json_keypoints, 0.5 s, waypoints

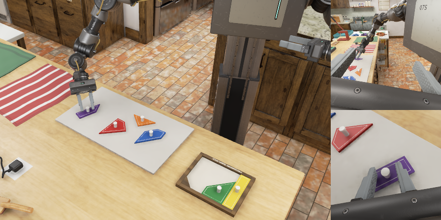R 402 -661 35, 66 37 -65, 49 -87 0, 36. L 366 99 435, -41 -91 -7, -88 41 -25, 110. Camera 1509 -152 1006, -76 -11 -64, -17 98 3
{"right": {"points": [322.3, -706.0, 113.5, 387.7, -636.9, 35.2, 415.4, -685.8, 35.3]}, "left": {"points": [415.4, 207.7, 443.5, 309.2, 125.5, 418.9, 423.1, 71.7, 451.1]}}

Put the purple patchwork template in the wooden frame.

{"right": {"points": [322.0, -705.7, 113.9, 396.4, -652.3, 35.6, 406.3, -669.8, 35.7]}, "left": {"points": [415.6, 207.8, 443.3, 309.5, 125.6, 418.9, 423.3, 71.8, 451.1]}}
